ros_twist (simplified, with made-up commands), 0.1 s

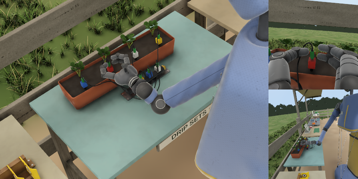R 866 -270 166, 96 -28 0, -28 -96 1, 24, tips 0 -24 158, 15 23 160, -15 23 160. Base. Camera -219 844 1622, 44 -52 -73, -82 -56 -10

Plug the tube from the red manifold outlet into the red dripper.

twist: {linear: {x: 0.000, y: 0.000, z: 0.000}, angular: {x: 0.00, y: 0.00, z: 0.00}}
gripper: {position: 0.025}
thumb: {thumb_x: 0.000, thumb_y: 0.000, thumb_z: 0.000}
index: {index_x: 0.000, index_y: 0.000, index_z: 0.000}
middle: {middle_x: 0.000, middle_y: 0.000, middle_z: 0.000}
cmd_vel: {linear: {x: 0.000, y: 0.000}, angular: {z: 0.00}}
